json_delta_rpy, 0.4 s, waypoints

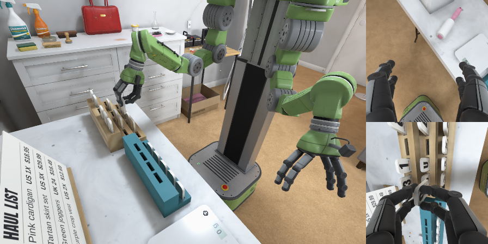R 605 -188 173, 36 -4 -93, -93 10 -36, 3, tips 18 -25 147, 18 -6 134, -18 -7 133, -18 -27 148. L 421 490 187, 36 31 -88, 74 -67 7, 126, tips 18 74 147, 18 -74 147, -18 -74 147, -18 74 147. Base. Camera 895 496 611, -54 -59 -60, -77 64 6

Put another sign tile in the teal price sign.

{"right": {"position": {"x": -14.6, "y": 138.2, "z": -15.1}, "rotation": {"roll": -0.1, "pitch": -2.0, "yaw": 0.3}, "grip": 0.00, "thumb": {"thumb_x": 0.0, "thumb_y": 6.6, "thumb_z": -1.9}, "index": {"index_x": 0.0, "index_y": -3.3, "index_z": -2.0}, "middle": {"middle_x": 0.0, "middle_y": -3.0, "middle_z": -1.9}, "ring": {"ring_x": 0.0, "ring_y": 2.8, "ring_z": -1.2}}, "left": {"position": {"x": 0.0, "y": -0.1, "z": 0.0}}, "base": {"forward": 0.0, "left": 0.1, "turn_left": 0.0}}
